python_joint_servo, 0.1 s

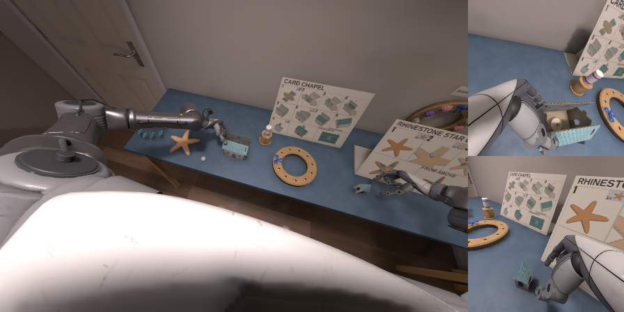R joints 45 72 -110 60 24 45 85, 540 -540 76, -15 45 -88, 95 31 0, 29, tips 13 20 134, 16 82 136, 7 48 80, -11 43 71. L joints 36 59 -69 101 75 -28 69, 562 201 87, -31 -73 -61, -88 -2 48, 42, tips 12 -10 135, 17 -89 137, 7 -47 75, -11 -43 67. Torso joints 882. Base. Head 18 61. Camera 118 19 763, 46 15 -88, 32 -95 0
right.servo_j([0.781, 1.257, -1.911, 1.039, 0.425, 0.790, 1.489])
right.gripper.move(0.029)
right.move_thumb(0.013, 0.020, 0.134)
right.move_index(0.016, 0.082, 0.136)
right.move_middle(0.007, 0.048, 0.080)
right.move_ring(-0.011, 0.043, 0.071)
left.servo_j([0.631, 1.035, -1.201, 1.769, 1.306, -0.494, 1.203])
left.gripper.move(0.042)
left.move_thumb(0.012, -0.010, 0.135)
left.move_index(0.017, -0.089, 0.137)
left.move_middle(0.007, -0.047, 0.075)
left.move_ring(-0.011, -0.043, 0.067)
torso.move(0.882)
base.move(0.000, 0.000, 0.000)
head.move(0.320, 1.065)

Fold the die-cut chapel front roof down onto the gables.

right.gripper.move(0.030)
right.move_thumb(0.013, 0.020, 0.135)
right.move_index(0.016, 0.083, 0.136)
right.move_middle(0.007, 0.047, 0.079)
left.servo_j([0.626, 1.030, -1.199, 1.765, 1.281, -0.487, 1.210])
left.gripper.move(0.023)
left.move_thumb(0.010, -0.020, 0.134)
left.move_index(0.017, -0.079, 0.135)
left.move_middle(0.007, -0.047, 0.072)
left.move_ring(-0.011, -0.043, 0.064)
head.move(0.319, 1.064)
